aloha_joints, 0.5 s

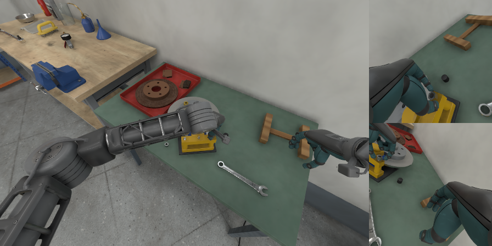R joints -8 95 14 128 77 -60 35, 468 -345 188, 0 -1 -100, 99 16 0, 51, tips 15 14 124, 23 80 125, 6 80 125, -10 40 66. L joints 79 15 -80 89 53 -69 45, 572 -88 121, 1 0 -100, -86 51 -1, 13, tips 15 -27 124, 16 -66 126, 7 -43 73, -10 -40 66. Torso joints 287. Base. Camera 234 5 624, 61 4 -79, 7 -100 0
[1.371, 0.266, -1.401, 1.561, 0.928, -1.202, 0.788, 0.13, 0.015, -0.027, 0.124, 0.016, -0.066, 0.126, 0.007, -0.043, 0.073, -0.010, -0.040, 0.066, -0.144, 1.657, 0.242, 2.232, 1.339, -1.050, 0.608, 0.53, 0.015, 0.014, 0.124, 0.023, 0.080, 0.125, 0.006, 0.080, 0.125, -0.010, 0.040, 0.066, 0.287, 0.000, 0.000, 0.000]

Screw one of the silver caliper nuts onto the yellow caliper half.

[1.368, 0.307, -1.386, 1.580, 0.950, -1.203, 0.761, 0.14, 0.015, -0.027, 0.124, 0.016, -0.066, 0.126, 0.006, -0.043, 0.074, -0.010, -0.041, 0.066, -0.143, 1.656, 0.242, 2.232, 1.339, -1.051, 0.608, 0.54, 0.015, 0.014, 0.124, 0.023, 0.080, 0.125, 0.006, 0.080, 0.125, -0.010, 0.040, 0.066, 0.287, 0.000, 0.000, 0.000]
